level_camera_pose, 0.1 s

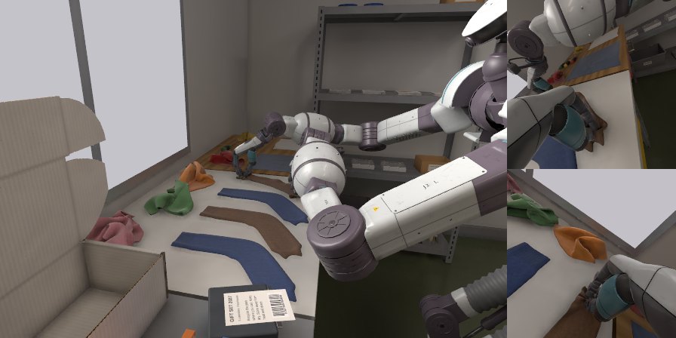R -36 452 1310, -4 100 0, -97 -4 22, 0, tips 22 51 151, 30 69 154, 6 66 152. L 180 452 1112, -1 100 2, 31 2 -95, 0, tips 22 -56 149, 30 -68 153, 6 -64 151. Base. Camera 1273, 0 31 95, 100 -1 0
R491613577496600500403496522000t500500500i500500500m500500500 L545613528499600502531502405000t500500500i500500500m500500500 B500500500

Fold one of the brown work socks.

R491614578497600500403497522000t502522491i500483493m501496498 L545614528500600502531502405000t503485494i498515494m500502499
